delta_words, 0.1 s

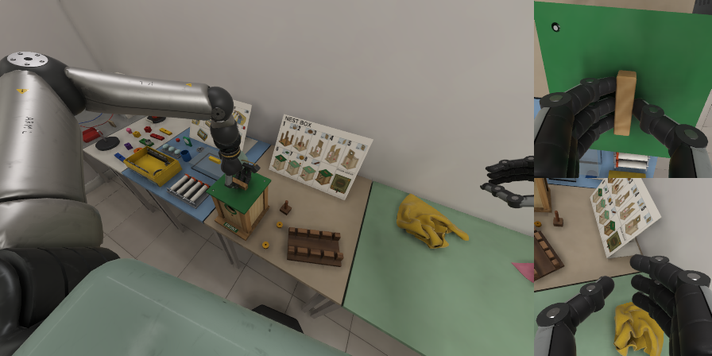R 527 319 272, -41 58 70, 66 -35 67, 17, tips 0 -18 145, 23 16 146, 0 16 146, -23 16 146. L -105 511 434, 4 100 6, -53 7 -84, 12, tips 0 17 145, 23 -13 146, 0 -13 147, -23 -13 146. Base. Head 20 48. Camera 729, 0 75 66, 100 0 0

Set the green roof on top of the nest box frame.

R right 0 open 1t500500500i500500500m500500500r500500500 L down 5 close 12t500476488i500512495m500513495r500512496 B500500500
